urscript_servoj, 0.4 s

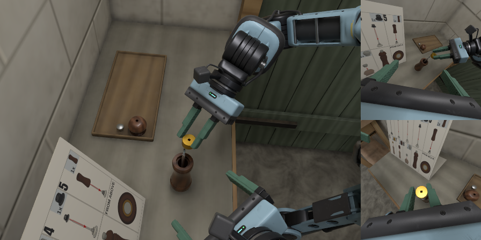R joints 59 42 -45 131 -129 72 15, 449 -90 208, 44 56 -70, 78 -62 0, 30. L joints 47 27 -22 141 -127 86 24, 413 81 280, 47 -68 -56, -68 -68 25, 110. Torso joints 450. Base. Camera 462 279 766, 2 -60 -80, -99 -9 5
servoj([1.0271, 0.7274, -0.7789, 2.2917, -2.2487, 1.2563, 0.2684]) # right
rq_move(186) # right
servoj([0.8180, 0.4772, -0.3803, 2.4674, -2.2172, 1.5011, 0.4111]) # left
rq_move(0) # left
set_torso([0.450])
set_base([0.000, 0.000, 0.0000])

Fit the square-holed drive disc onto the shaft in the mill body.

servoj([1.0440, 0.7005, -0.7899, 2.2643, -2.2484, 1.2597, 0.2565]) # right
rq_move(200) # right
